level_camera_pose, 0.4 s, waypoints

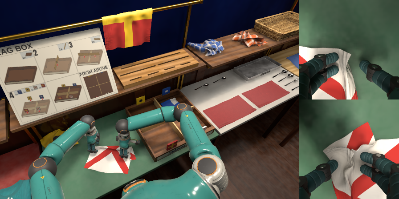R -119 994 556, 0 100 -1, -16 -1 -99, 35, tips 0 -27 146, 12 26 147, -12 25 147. L -298 995 585, 0 100 1, 15 -1 99, 33, tips 0 26 146, 12 -25 147, -12 -24 146. Base. Camera 1795, 1 71 70, 100 -2 0
R470748389500600499484499401035t500500500i500500500m500500500 L425749396500600501515499599033t500500500i500500500m500500500 B500500500

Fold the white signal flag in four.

R470748389500600499484499401020t500508500i500492500m500492500 Li500500499
